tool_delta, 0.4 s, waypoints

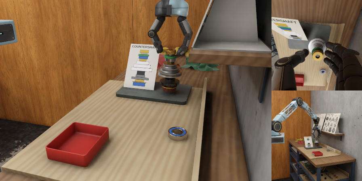R 124 175 864, 0 100 1, 96 0 -28, 53, tips 0 -39 175, 30 37 178, 0 37 178, -30 37 177. Camera 373, -1 37 93, 100 2 0

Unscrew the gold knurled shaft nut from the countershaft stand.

R523488500500500500498t500500500i500499500m500500500r500498501
